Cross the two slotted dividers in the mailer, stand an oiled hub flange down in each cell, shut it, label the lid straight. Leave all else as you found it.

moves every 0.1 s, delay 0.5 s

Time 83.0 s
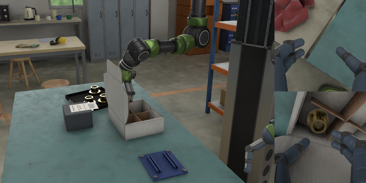C521 R480617526490596474584495447041t500471645i512529647m488529647e569558584 L582617401450572451427496568061t500540645i512461647m488461647e636558500

R499495542500502500500t500491500
R492496553500502499500
R479498559500503499500
R465500559
R454503555500502500500
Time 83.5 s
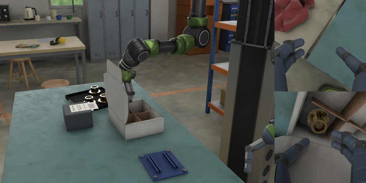C521 R480617528490596474584494446050t500466646i512533647m488533647e571558585 L582617401450572451427496568061t500540645i512461647m488461647e636558500

R447506551500502500500
R443508546
R441509541501502500500
R445509535501502500500
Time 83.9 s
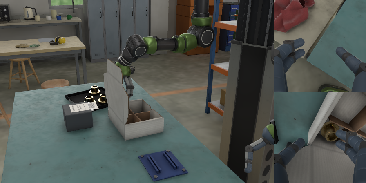C521 R476616545490596474583493444062t500460645i512538647m488539647e574558585 L582617402450572451427496568061t500540645i512461647m488461647e636558500

R451508530
R463506522
R474503516500501501500
R486501509
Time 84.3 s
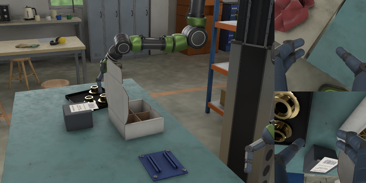C521 R457618562491596474582492443062t500460645i512538647m488539647e560558581 L582617401450572451427496568061t500540645i512461647m488461647e636558500

hold
hold
hold
hold
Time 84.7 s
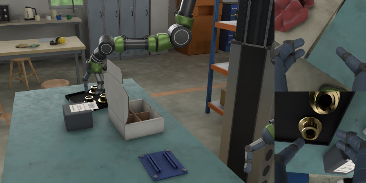C521 R441621571491596474581492442062t500460645i512538647m488539647e545556581 L582617402450572451427496568061t500540645i512461647m488461647e636558500

hold
hold
R501499499
hold
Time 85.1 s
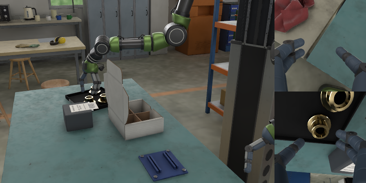C521 R438621573490596474580493441062t500460645i512538647m488539647e544555581 L582617402450572451427496568061t500540645i512461647m488461647e636558500

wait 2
R502510499t500504500i500496500m500496500
R502520498t500505500i500495500m500495500
R502525498t500505500i500495500m500495500
R501522499t500505500i500495500m500495500
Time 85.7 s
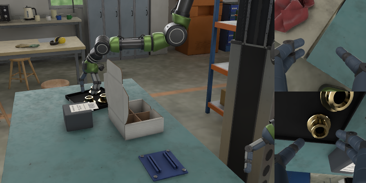C521 R438621573490596474580493441062t500460645i512538647m488539647e544555581 L582617402450572451427496568061t500540645i512461647m488461647e636558500

R501514500t500505500i500495500m500495500
R501506500t500505500i500495500m500495500
Rt500505500i500494500m500494500
Rt500505500i500494500m500494500
Rt500505500i500494500m500494500
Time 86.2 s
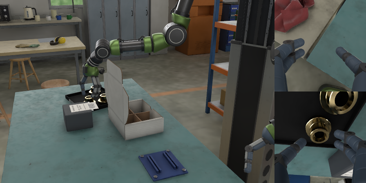C521 R439628572490596474580493441052t500465645i512534647m488534647e543555581 L582617402450572451427496568061t500540645i512461647m488461647e636558500

Rt500499500i500494500m500494500
Rt500499500i500499500m500494500
Rt500507498i500495498m500496498
Rt500520494i500487496m500489496
